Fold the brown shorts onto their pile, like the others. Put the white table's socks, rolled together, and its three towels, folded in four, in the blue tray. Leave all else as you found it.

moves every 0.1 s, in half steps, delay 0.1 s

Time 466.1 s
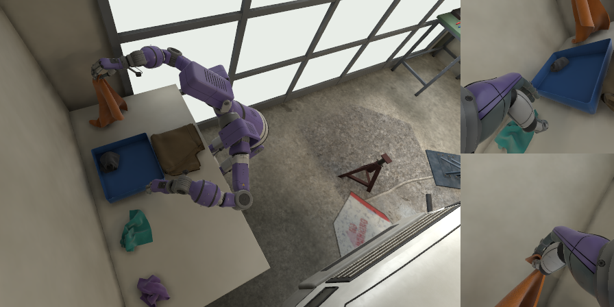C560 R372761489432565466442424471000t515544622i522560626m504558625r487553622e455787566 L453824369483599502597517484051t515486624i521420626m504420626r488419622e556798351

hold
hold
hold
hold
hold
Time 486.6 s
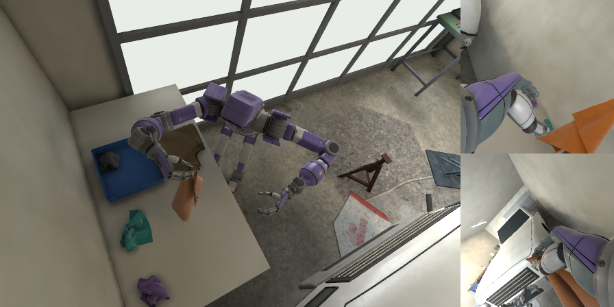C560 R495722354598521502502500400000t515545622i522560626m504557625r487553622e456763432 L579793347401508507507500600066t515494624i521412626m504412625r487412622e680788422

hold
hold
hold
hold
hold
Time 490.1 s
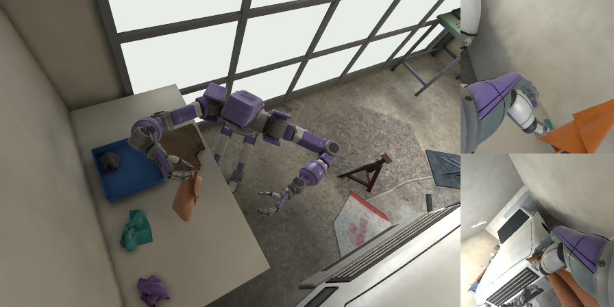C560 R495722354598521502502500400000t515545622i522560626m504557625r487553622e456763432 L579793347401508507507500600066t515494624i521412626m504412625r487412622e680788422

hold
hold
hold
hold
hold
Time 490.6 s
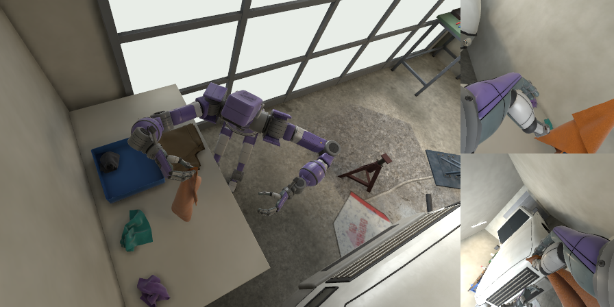C560 R495722354598521502502500400000t515545622i522560626m504557625r487553622e456763432 L579793347401508507507500600066t515494624i521412626m504412625r487412622e680788422

hold
hold
hold
hold
hold
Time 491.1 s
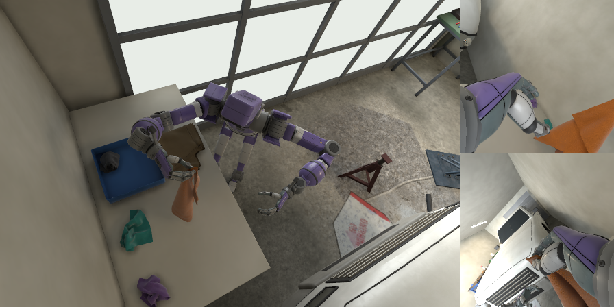C560 R495722354598521502502500400000t515545622i522560626m504557625r487553622e456763432 L579793347401508507507500600066t515494624i521412626m504412625r487412622e680788422

hold
hold
hold
hold
hold
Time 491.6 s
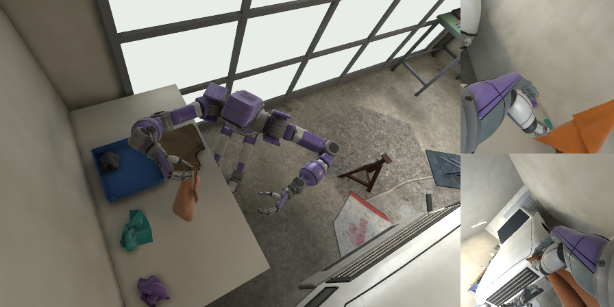C560 R495722354598521502502500400000t515545622i522560626m504557625r487553622e456763432 L579793347401508507507500600066t515494624i521412626m504412625r487412622e680788422

hold
hold
hold
hold
hold
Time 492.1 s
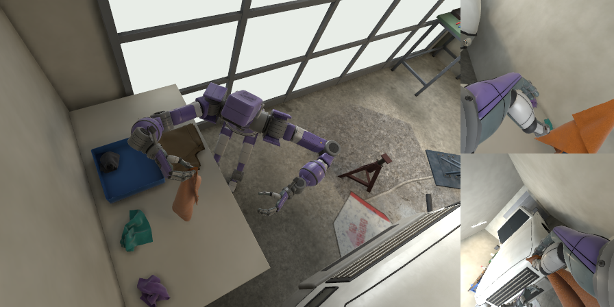C560 R495722354598521502502500400000t515545622i522560626m504557625r487553622e456763432 L579793347401508507507500600066t515494624i521412626m504412625r487412622e680788422

hold
hold
hold
hold
hold
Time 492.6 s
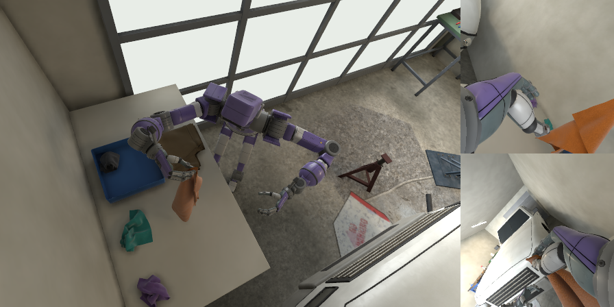C560 R495722354598521502502500400000t515545622i522560626m504557625r487553622e456763432 L579793347401508507507500600066t515494624i521412626m504412625r487412622e680788422

hold
hold
hold
hold
hold
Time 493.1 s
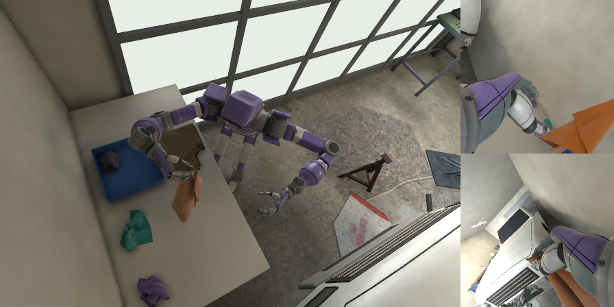C560 R495722354598521502502500400000t515545622i522560626m504557625r487553622e456763432 L579793347401508507507500600066t515494624i521412626m504412625r487412622e680788422

hold
hold
hold
hold
hold
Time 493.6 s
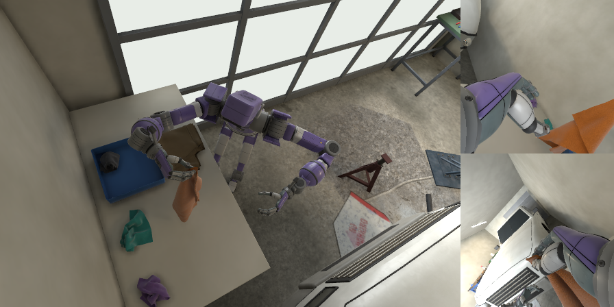C560 R495722354598521502502500400000t515545622i522560626m504557625r487553622e456763432 L579793347401508507507500600066t515494624i521412626m504412625r487412622e680788422

hold
hold
hold
hold
hold
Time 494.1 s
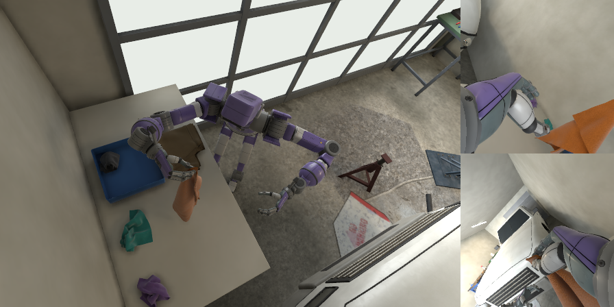C560 R495722354598521502502500400000t515545622i522560626m504557625r487553622e456763432 L579793347401508507507500600066t515494624i521412626m504412625r487412622e680788422

hold
hold
hold
hold
hold
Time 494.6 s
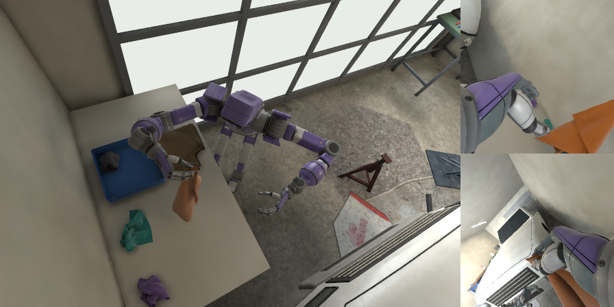C560 R495722354598521502502500400000t515545622i522560626m504557625r487553622e456763432 L579793347401508507507500600066t515494624i521412626m504412625r487412622e680788422

hold
hold
hold
hold
hold
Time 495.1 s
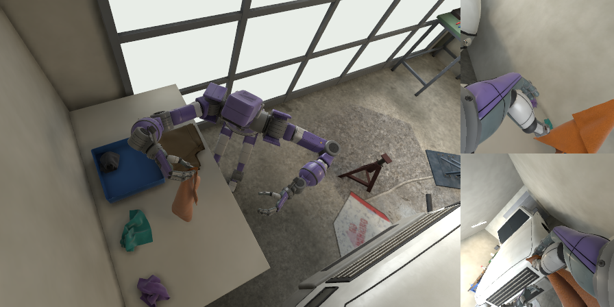C560 R495722354598521502502500400000t515545622i522560626m504557625r487553622e456763432 L579793347401508507507500600066t515494624i521412626m504412625r487412622e680788422

L500496496497502496500
L498492490495504493500
L496486485492504489500
L493480479487508487500
L486472473482510482500
